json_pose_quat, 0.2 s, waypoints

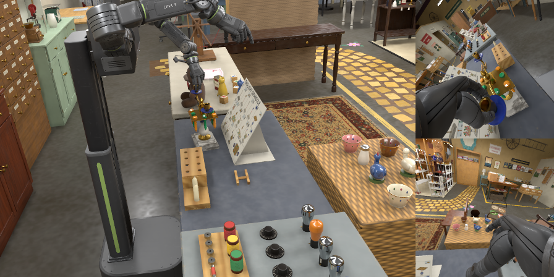R 502 -360 623, 21 44 -87, 90 -44 0, 53, tips 12 -5 104, 12 84 105, 5 37 62, -8 34 55, -18 33 50. L 366 231 260, 0 2 -100, -30 95 2, 21, tips 13 -23 104, 20 -57 105, 4 -57 105, -8 -35 48, -18 -34 43. Base. Camera 291 -1701 961, 5 89 -46, 99 -9 -7
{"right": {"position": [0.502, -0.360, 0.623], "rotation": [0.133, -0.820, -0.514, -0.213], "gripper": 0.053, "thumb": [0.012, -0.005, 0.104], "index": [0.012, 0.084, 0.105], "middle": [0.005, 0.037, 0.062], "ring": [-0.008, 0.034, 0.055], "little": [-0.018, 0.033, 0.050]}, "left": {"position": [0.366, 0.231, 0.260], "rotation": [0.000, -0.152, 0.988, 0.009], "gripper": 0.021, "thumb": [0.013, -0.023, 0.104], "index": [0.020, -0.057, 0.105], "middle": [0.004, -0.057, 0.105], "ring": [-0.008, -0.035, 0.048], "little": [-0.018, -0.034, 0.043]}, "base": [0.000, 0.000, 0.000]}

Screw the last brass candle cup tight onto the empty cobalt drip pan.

{"right": {"rotation": [0.134, -0.818, -0.515, -0.217], "thumb": [0.012, -0.006, 0.104], "index": [0.012, 0.083, 0.105], "middle": [0.005, 0.037, 0.061], "little": [-0.018, 0.033, 0.049]}, "left": {"position": [0.367, 0.228, 0.260], "rotation": [0.001, 0.346, 0.938, -0.003], "gripper": 0.007, "thumb": [0.015, -0.051, 0.092], "index": [0.018, -0.041, 0.100], "middle": [0.004, -0.043, 0.099]}}
